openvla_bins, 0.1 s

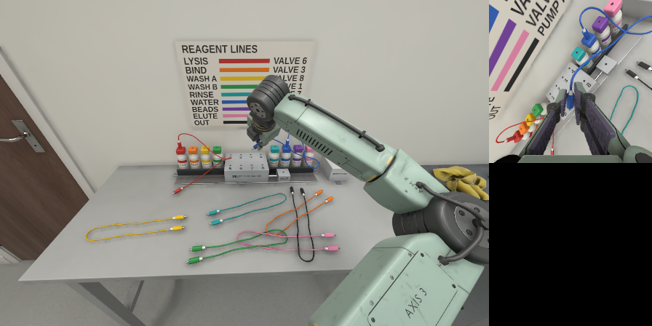R 54 -73 619, 2 25 97, 62 76 -21, 13. Base. Head 6 36. Camera 1363, 0 -81 -58

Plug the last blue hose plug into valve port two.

120 128 136 143 124 108 0 128 128 128 128 128
